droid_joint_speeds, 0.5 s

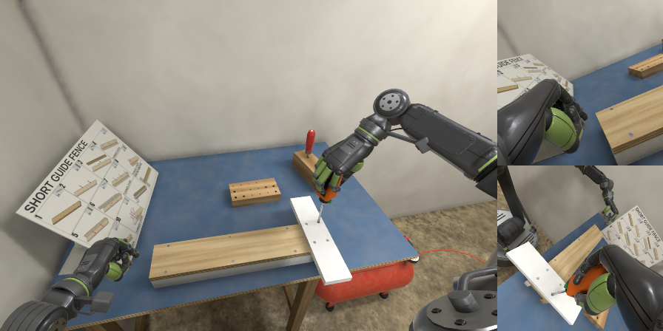R joints 32 81 -23 90 119 -92 -83, 373 -429 1035, 6 0 -100, 2 100 0, 20, tips 4 27 122, 20 47 118, 5 78 125, -11 80 121, -30 69 110. L joints 15 30 -31 109 31 -37 23, 505 74 909, 31 -47 -83, -85 26 -46, 0, tips 21 -44 80, 17 -48 124, 6 -44 75, -10 -40 66, -22 -38 59. Torso joints 468. Base. Camera 95 -38 1449, 70 -36 -62, -45 -89 0

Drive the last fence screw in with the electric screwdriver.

[-0.01, 0.00, 0.00, 0.00, 0.00, 0.01, -0.01, 0.95, 0.008, 0.002, -0.001, 0.001, -0.002, 0.000, -0.001, 0.002, 0.002, -0.003, 0.002, -0.001, -0.002, -0.001, 0.001, 0.00, 0.00, 0.00, 0.00, 0.00, 0.00, 0.00, 1.00, 0.000, 0.000, 0.000, 0.000, 0.000, 0.000, 0.000, 0.000, 0.000, 0.000, 0.000, 0.000, 0.000, 0.000, 0.000, 0.000, 0.000, 0.000, 0.000]
